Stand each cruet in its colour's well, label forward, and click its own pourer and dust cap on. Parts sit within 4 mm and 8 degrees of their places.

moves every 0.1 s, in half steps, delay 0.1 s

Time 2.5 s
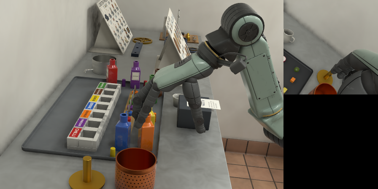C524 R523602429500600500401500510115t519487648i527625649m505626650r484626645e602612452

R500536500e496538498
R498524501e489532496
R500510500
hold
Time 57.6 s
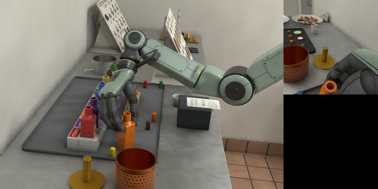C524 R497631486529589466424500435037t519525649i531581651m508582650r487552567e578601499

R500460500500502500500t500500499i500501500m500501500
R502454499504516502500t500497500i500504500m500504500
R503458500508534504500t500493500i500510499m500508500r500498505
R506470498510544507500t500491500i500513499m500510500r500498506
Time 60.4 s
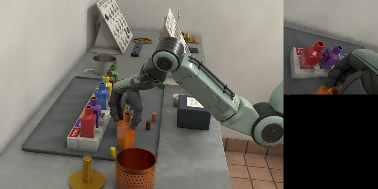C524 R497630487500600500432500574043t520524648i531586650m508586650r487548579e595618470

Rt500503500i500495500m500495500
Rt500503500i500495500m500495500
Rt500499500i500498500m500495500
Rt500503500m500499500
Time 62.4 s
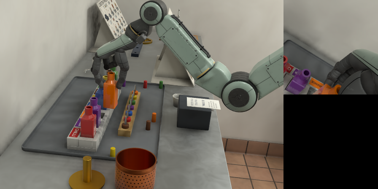C524 R478614518501600500401501517034t520527649i531580650m508580650r487551567e576600496

R476534501502490503500
R492520496
hold
R500500497
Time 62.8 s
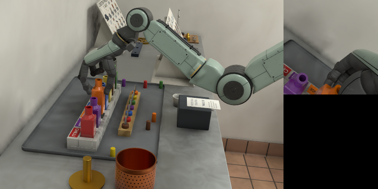C524 R473619519500600501401500510034t520527649i531580650m508580650r487551567e576600496

hold
hold
R499510498
R500520497500502500500
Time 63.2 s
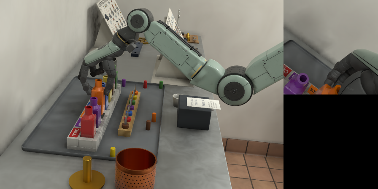C524 R472620519500600501401500511034t520527649i531580650m508580650r487551567e576600496

R502528499
R500530500
R500528500
R500522500
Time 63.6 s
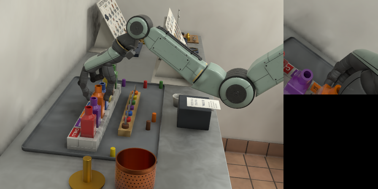C524 R473626519500600501401500511034t520527649i531580650m508580650r487551567e578602495

R500512500
hold
hold
Rt501510498i500495499m500495498
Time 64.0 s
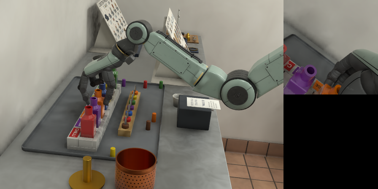C524 R472628519500600501401500511034t520527649i531580650m508580650r487551567e579603495

Rt499500500i500499500m500499500
R500498500t500499500i500501500m500501500
hold
R500490500t501500500i500501500m500501500
R500480500t500499500i500501500m500501500
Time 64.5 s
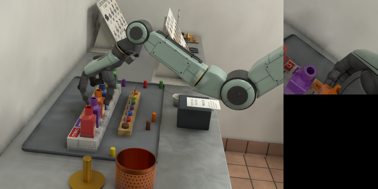C524 R473628519500600501401500511037t520525649i531581650m508582650r487551567e579602495

R500476500t500496500i500506500m500505500r500500501
R502480499t500494500i500508500m500508500r500498506
R502488499t500497500
Rt500500499r500499506
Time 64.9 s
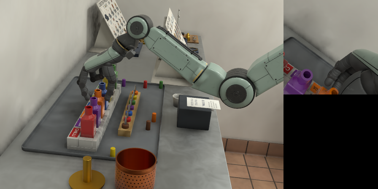C524 R473623519500600501401500511048t520521649i531588650m508588650r487550570e577601495

Rt500502500r500499507
Rr500499506
hold
Rt500497501i499505501m500495497
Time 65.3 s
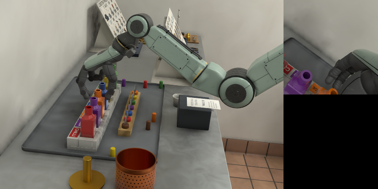C524 R473623519500600501401500511049t520522649i531590650m508590650r487548578e577601495

Rt499486502i496517502m499479485
Rt499474500i494528500m499465462r500500501
Rt500470498i494528497m500470451
Rt501478497i493518496m501484458
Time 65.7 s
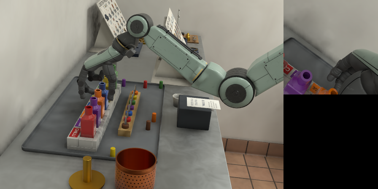C524 R473623519500600501401500511064t519504650i526612652m506561624r487548579e577601495

Ri494508498m501497482
Ri496503499m500498492
Rm500500496
hold
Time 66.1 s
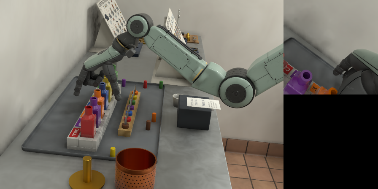C524 R473623519500600501401500511082t520487648i520625648m508552593r487548580e577601495

hold
R500496500t500501501i500493502
R500492500t500505501i500489502
R500488500t500508501i500487501
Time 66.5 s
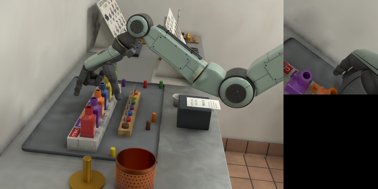C524 R473623519500600501401500511080t520488648i520622649m508552590r487548580e577601495

R500482500t500511501i500489500
R500476500t500510501i500490500
R501474502i500490500
R508474504t500505499i500489500
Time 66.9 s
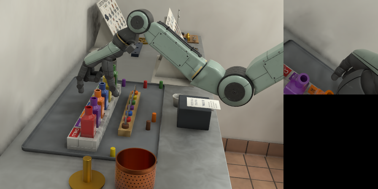C524 R473618519500600501401500511060t520500651i520606650m508552590r487548580e576600496

R519474508t499503498i500489500
R530480513t500506499i500489500
R538490517498500501500t500508500i500489500
R540496520500500503500t500510500i500489500
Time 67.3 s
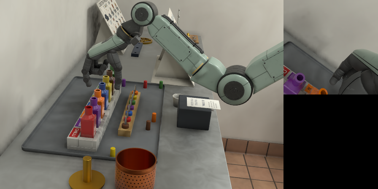C524 R477614521500600501401499511047t520506649i520593650m508552590r487548580e578601497

R540500520t499511500i500489500
R539502519t499510500
R539506519500498500500t500510500i501494500
R539510519t500511500i500496500
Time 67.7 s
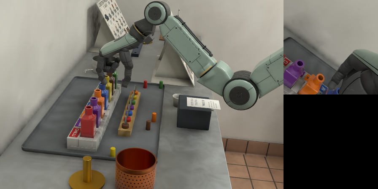C524 R486614525498600501401498511029t519518649i520581650m508552590r487548580e584606499

R538514517498500501500t500511500i500497500
R534518515500500503500t500512500
R531524514t501503499i501496499m500500499
R524530512t501507498i501490498m500500497r500500497
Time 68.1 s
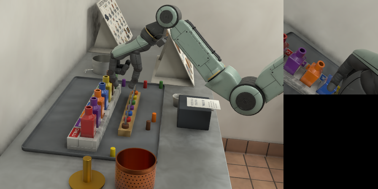C524 R494617529496600501401496511014t519532649i520578650m508552590r487548580e591611499

R519534508500500500500t500502500i500501500m500501500r500501500
R513532508t500504500i500498500m500501500r500501500
R509530506t500510498i501494498m500500498r500500498
R506526501500500503500t500501500i500503500m500500501r500499501
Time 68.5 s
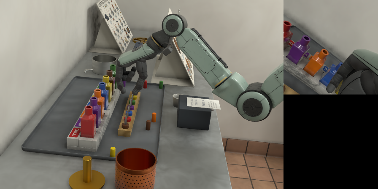C524 R498624531496600501401496511009t520535648i521574650m508553589r487549579e596614499

R504524499t500498501i499505501
R501518502m500500502r500500502
R500516500
R500512500
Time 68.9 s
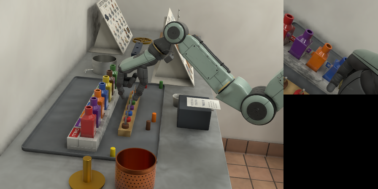C524 R499629531495600500401495511010t520535649i521577650m508553590r487548580e598616498

R500508500
hold
hold
hold
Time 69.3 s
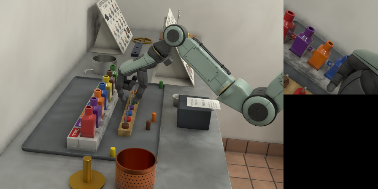C524 R499630531495600500401495511011t520535649i521577650m508553590r487548580e599616497

R500514500t500505500i501496500
R502528499t500507500i501495500
R502532499i501495500
R500528500t500506500i500495500
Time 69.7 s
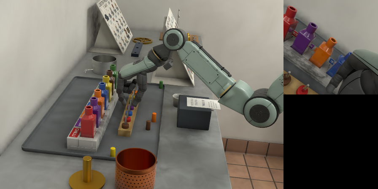C524 R499635531495600500401495511003t520541649i522572650m508553590r487548580e600617496

R500520500t500505500i500495500
R500510500t499505500i500495500
R500504500t500506500i501494500
Rt500502499i500498499
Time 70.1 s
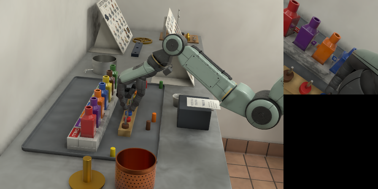C524 R499638531495600500401495511000t519545650i522568651m508553590r487548580e601618496

Rt501505498i501495498m500500499r500500499
Rt501509496i501492496m500499496r500500496
Rt501510497i501491497
Rm500500496r500500496
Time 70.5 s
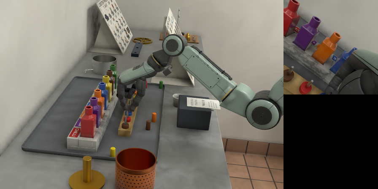C524 R499638531495600500401495511000t519546649i522567650m508552587r487548577e601618496

R500496500m500500496r500500497
R500476500m500500496r500500497
R497452500m500500496r500500497
R488422501m500500496r500501497
